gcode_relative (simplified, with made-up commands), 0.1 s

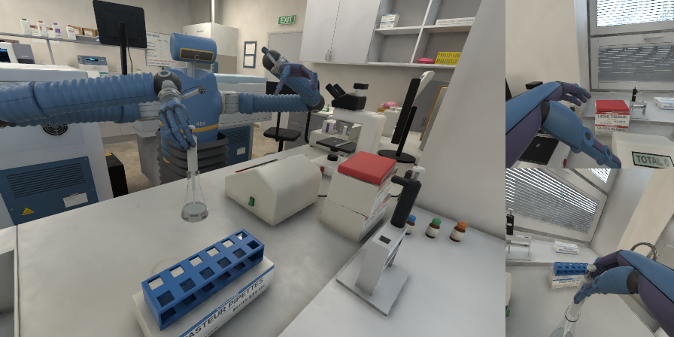R 636 -348 1126, 56 11 -82, 66 -65 37, 24, tips 15 24 145, 23 63 143, 6 62 142, -10 57 138. L 618 98 1265, 54 -54 -65, -83 -46 -31, 116, tips 15 27 139, 23 -111 142, 6 -111 142, -11 -111 137. Camera 1171 -641 1324, -65 65 -40, 68 73 7

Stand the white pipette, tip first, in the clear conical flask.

T1 G91 G1 X0.2 Y-0.7 Z-4.0 A0.0 B0.0 C0.0 S9.2
